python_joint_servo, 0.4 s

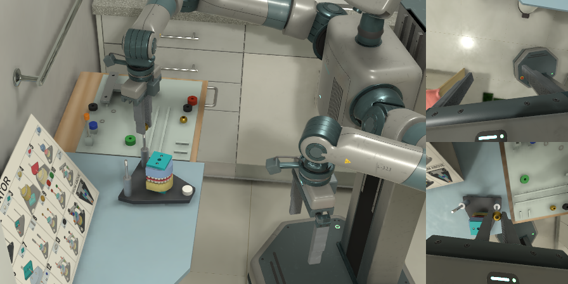R joints 103 17 -91 84 -78 94 -76, 638 -30 162, 0 0 -100, -59 -81 0, 22. L joints 18 114 1 123 120 -93 31, 355 487 254, 0 0 -100, 0 -100 0, 128. Torso joints 608. Base. Camera 757 1380 1319, -16 -74 -65, -98 19 3
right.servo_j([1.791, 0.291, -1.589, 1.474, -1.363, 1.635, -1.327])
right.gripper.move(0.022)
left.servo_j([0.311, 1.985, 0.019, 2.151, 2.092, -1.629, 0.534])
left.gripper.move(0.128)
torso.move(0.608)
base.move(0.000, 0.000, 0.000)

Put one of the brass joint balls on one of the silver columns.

right.servo_j([1.770, 0.293, -1.598, 1.484, -1.382, 1.617, -1.321])
right.gripper.move(0.000)
